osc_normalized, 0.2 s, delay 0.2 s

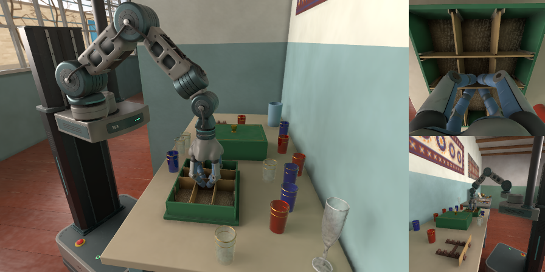R 572 24 49, 0 -2 -100, 94 -35 1, 10, tips 0 -14 157, 15 0 157, 0 15 157, -15 0 157. Base. Camera 933 -508 481, -52 76 -39, 83 56 -2

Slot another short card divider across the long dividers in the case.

[-0.001, 0.000, 0.019, 0.000, 0.000, 0.000, 0.57, 0.000, -0.012, 0.004, 0.013, 0.000, 0.005, 0.000, 0.011, 0.005, -0.018, 0.000, 0.001, 0.000, 0.000, 0.000]
